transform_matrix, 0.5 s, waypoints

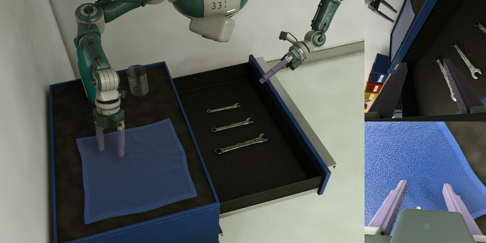R 399 -441 1024, 25 -16 -95, -62 -78 -3, 60. L 237 127 1020, 23 -90 -36, -59 16 -79, 60. Camera 1149 -370 1891, -67 14 -73, 26 96 -5
right matrix: 0.742 -0.621 0.253 0.399 -0.601 -0.783 -0.160 -0.441 0.298 -0.033 -0.954 1.024; gripper: 0.060
left matrix: -0.769 -0.595 0.234 0.237 -0.400 0.164 -0.902 0.127 0.498 -0.787 -0.364 1.020; gripper: 0.060

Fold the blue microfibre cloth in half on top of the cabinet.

right matrix: 0.317 -0.943 0.102 0.322 -0.918 -0.332 -0.217 -0.502 0.238 -0.025 -0.971 1.023
left matrix: -0.381 -0.916 0.123 0.286 -0.509 0.096 -0.856 -0.057 0.772 -0.388 -0.503 1.022
